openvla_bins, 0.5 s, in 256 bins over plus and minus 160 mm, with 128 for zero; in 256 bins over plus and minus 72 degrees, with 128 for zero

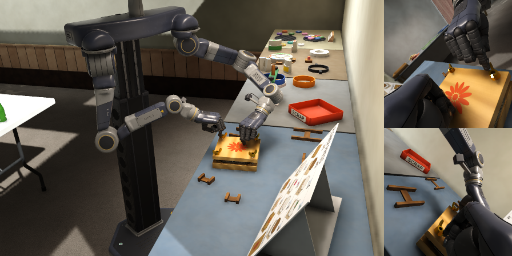R 112 26 1598, 39 82 42, 92 -37 -13, 0, tips 21 44 80, 16 52 126, 6 44 75, -10 40 66, -22 39 60. L 212 63 1544, -14 95 28, 72 -9 68, 0, tips 21 -44 80, 19 -40 121, 6 -44 74, -10 -40 67, -22 -39 60. Base. Camera 1658, -5 -90 -44

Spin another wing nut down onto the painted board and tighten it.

150 120 144 128 128 128 0 128 128 128 129 124 127 128 128 128 128 128 128 128 128 128 128 128 128 128 128 128 0 128 128 128 128 128 128 128 128 128 128 128 128 128 128 128 128 128 128
